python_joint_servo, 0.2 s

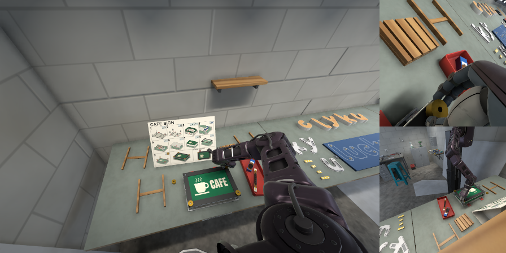R joints 59 55 -111 77 43 -66 142, 408 -435 895, 1 0 -100, 2 -100 0, 20, tips 13 24 104, 20 55 105, 5 56 105, -8 33 51, -18 33 46. Torso joints 877. Base. Head -28 42. Camera 126 -42 1605, 66 -34 -67, -47 -89 0
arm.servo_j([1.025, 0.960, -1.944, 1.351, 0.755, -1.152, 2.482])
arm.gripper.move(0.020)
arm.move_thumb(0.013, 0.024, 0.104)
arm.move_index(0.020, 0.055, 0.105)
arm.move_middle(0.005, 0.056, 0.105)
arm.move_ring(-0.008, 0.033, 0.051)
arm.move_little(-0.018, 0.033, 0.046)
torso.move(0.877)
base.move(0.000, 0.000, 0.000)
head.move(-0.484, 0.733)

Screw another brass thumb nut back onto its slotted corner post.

arm.servo_j([1.010, 0.844, -1.858, 1.107, 1.065, -1.305, 2.605])
arm.gripper.move(0.005)
arm.move_thumb(0.013, 0.033, 0.102)
arm.move_index(0.019, 0.051, 0.104)
arm.move_middle(0.005, 0.053, 0.103)
arm.move_ring(-0.008, 0.033, 0.049)
arm.move_little(-0.018, 0.033, 0.044)
torso.move(0.878)
